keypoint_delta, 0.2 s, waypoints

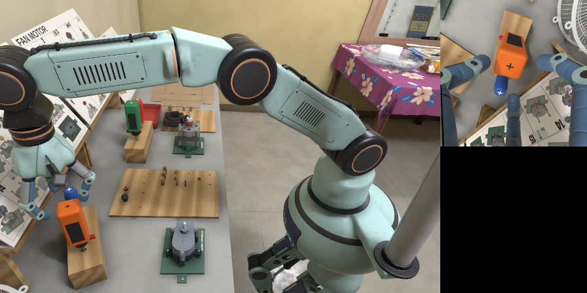R -283 427 369, 1 100 0, -98 1 -22, 62, tips 0 -39 146, 34 19 147, -34 19 147. Base. Camera 671, 5 60 80, 100 -8 0

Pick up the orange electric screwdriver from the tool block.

R501500500503500502494500499t500500500i500500500m500500500 B500500500
